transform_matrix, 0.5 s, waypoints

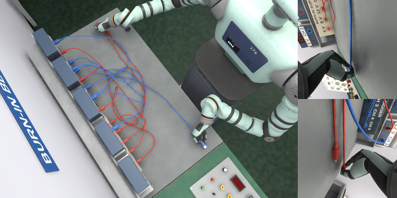R 414 -613 26, 7 -79 -61, 100 8 0, 1, tips 13 29 105, 14 49 106, 5 37 57. L 349 209 22, 7 77 -63, -99 11 2, 4, tips 13 -27 104, 13 -50 105, 6 -37 57. Base. Camera 606 111 1094, -16 -20 -97, -82 58 1
right matrix: -0.047 0.997 0.067 0.414 0.613 0.081 -0.786 -0.613 -0.789 0.004 -0.615 0.026; gripper: 0.001; thumb: 0.013 0.029 0.105; index: 0.014 0.049 0.106; middle: 0.005 0.037 0.057
left matrix: -0.085 -0.994 0.070 0.349 -0.626 0.108 0.772 0.209 -0.775 0.022 -0.632 0.022; gripper: 0.004; thumb: 0.013 -0.027 0.104; index: 0.013 -0.050 0.105; middle: 0.006 -0.037 0.057
base: 0.000 0.000 0.000

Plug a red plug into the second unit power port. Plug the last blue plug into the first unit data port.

right matrix: -0.162 0.950 0.268 0.434 0.589 0.311 -0.746 -0.535 -0.792 0.037 -0.610 0.112; gripper: 0.000; thumb: 0.014 0.040 0.101; index: 0.015 0.039 0.102; middle: 0.006 0.037 0.053
left matrix: -0.272 -0.952 0.139 0.382 -0.638 0.286 0.715 0.201 -0.721 0.106 -0.685 0.096; gripper: 0.000; thumb: 0.014 -0.036 0.101; index: 0.014 -0.041 0.102; middle: 0.006 -0.037 0.054
